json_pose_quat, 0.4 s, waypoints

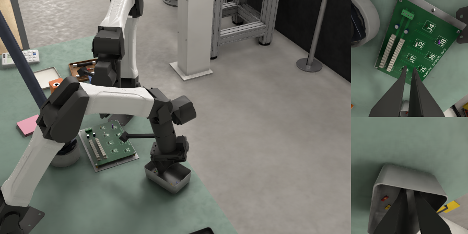R 303 67 17, 20 6 -98, -27 96 1, 12. L 81 116 109, 0 -16 -99, 42 90 -14, 10. Camera 720 -691 916, -34 70 -63, 90 44 0
{"right": {"position": [0.303, 0.067, 0.017], "rotation": [0.105, -0.133, 0.985, 0.017], "gripper": 0.012}, "left": {"position": [0.081, 0.116, 0.109], "rotation": [0.019, 0.214, 0.974, -0.079], "gripper": 0.010}}

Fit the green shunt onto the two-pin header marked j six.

{"right": {"position": [0.302, 0.067, 0.017], "gripper": 0.003}, "left": {"position": [0.081, 0.117, 0.109], "rotation": [0.019, 0.215, 0.973, -0.078]}}
